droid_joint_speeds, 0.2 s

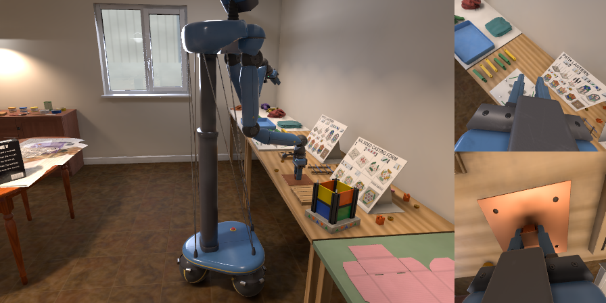R joints -2 -4 85 0 -81 9, 396 -202 822, 0 0 -100, -11 -99 0, 32. L joints 30 20 142 0 -112 0, 481 448 1315, 66 38 -65, 50 -87 0, 26. Torso joints 834. Base. Camera -366 -1728 1523, 20 93 -31, 98 -21 1

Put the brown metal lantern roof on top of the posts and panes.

[0.03, -0.07, 0.36, 0.00, -0.29, 0.09, 0.83, 0.01, 0.00, 0.01, 0.01, 0.00, 0.00, 0.72, 0.000, 0.000, 0.000, 0.00]
